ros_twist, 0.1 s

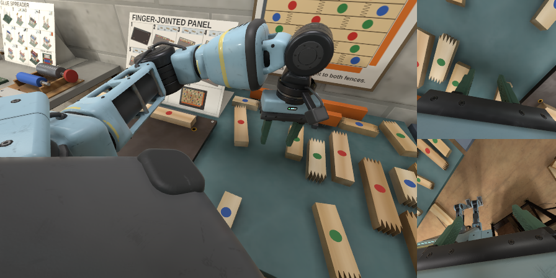R 306 -306 1158, 0 0 -100, 0 -100 0, 110. L 497 248 932, -1 -1 -100, -76 64 0, 51. Base. Head 57 44. Camera 181 69 1243, 39 61 -69, 84 -54 0

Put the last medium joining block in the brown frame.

right_twist: {linear: {x: 0.000, y: 0.000, z: 0.000}, angular: {x: 0.00, y: 0.00, z: 0.00}}
right_gripper: {position: 0.110}
left_twist: {linear: {x: 0.153, y: -0.210, z: -0.012}, angular: {x: 0.03, y: -0.03, z: -0.63}}
left_gripper: {position: 0.051}
cmd_vel: {linear: {x: 0.000, y: 0.000}, angular: {z: 0.00}}
head: {pan: 0.00, tilt: 0.00}
